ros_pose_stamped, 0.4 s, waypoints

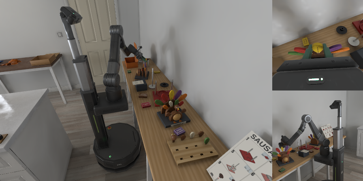R 469 410 200, 71 -27 -65, -35 -94 1, 37. Base. Camera 107 -1051 744, 13 84 -53, 98 -19 -5
pose: {position: {x: 0.4691, y: 0.4102, z: 0.1996}, orientation: {x: 0.894, y: -0.160, z: 0.410, w: 0.079}}
gripper: {position: 0.0367}
base: {forward: 0.0000, left: 0.0000, turn_left: 0.000}

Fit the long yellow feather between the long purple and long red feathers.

pose: {position: {x: 0.4691, y: 0.4102, z: 0.1936}, orientation: {x: 0.893, y: -0.162, z: 0.412, w: 0.074}}
gripper: {position: 0.0000}
base: {forward: 0.0000, left: 0.0002, turn_left: 0.000}
